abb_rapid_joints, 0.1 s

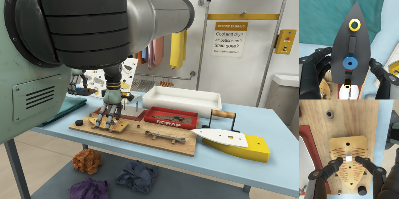R joints 100 17 -114 107 -67 4 0, 460 -49 53, -1 0 -100, -100 2 1, 27, tips 0 -23 144, 23 102 129, 0 21 146, -23 103 129. L joints 110 31 -125 82 -69 22 -41, 605 252 115, -4 -2 -100, 100 -1 -4, 89, tips 0 56 145, 23 -46 146, 0 -50 146, -23 -52 147. Torso joints 708. Base. Camera -168 -405 417, 89 28 -35, 31 -95 3
T_ROB_R: MoveAbsJ [100.5,16.6,-113.9,106.8,-67.2,4.0,-0.2], vmax, fine, tool0;
T_ROB_R: g_MoveTo 26.8;
T_ROB_R: Set_thumb [0.0,-23.1,144.5];
T_ROB_R: Set_index [23.0,102.4,128.9];
T_ROB_R: Set_middle [0.0,21.3,146.4];
T_ROB_R: Set_ring [-23.0,102.6,129.0];
T_ROB_L: MoveAbsJ [109.8,31.0,-124.8,81.6,-68.7,22.2,-41.5], vmax, fine, tool0;
T_ROB_L: g_MoveTo 89.1;
T_ROB_L: Set_thumb [0.0,56.3,144.8];
T_ROB_L: Set_index [23.0,-46.3,146.4];
T_ROB_L: Set_middle [0.0,-50.5,146.3];
T_ROB_L: Set_ring [-23.0,-51.8,146.7];
Set_torso [707.9];
Set_base [0.0,0.0,0.0];

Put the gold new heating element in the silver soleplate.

T_ROB_R: MoveAbsJ [99.8,16.5,-114.3,106.6,-66.8,3.2,-0.4], vmax, fine, tool0;
T_ROB_R: g_MoveTo 26.5;
T_ROB_R: Set_thumb [0.0,-22.4,144.6];
T_ROB_R: Set_index [23.0,102.2,129.1];
T_ROB_R: Set_middle [0.0,21.2,146.4];
T_ROB_R: Set_ring [-23.0,102.5,129.1];
T_ROB_L: MoveAbsJ [110.1,31.1,-124.7,81.8,-68.9,22.3,-41.5], vmax, fine, tool0;
T_ROB_L: g_MoveTo 74.0;
T_ROB_L: Set_thumb [0.0,15.4,139.8];
T_ROB_L: Set_index [23.0,-25.3,143.6];
T_ROB_L: Set_middle [0.0,-30.4,144.6];
T_ROB_L: Set_ring [-23.0,-32.6,145.8];
Set_base [0.0,0.2,0.0];
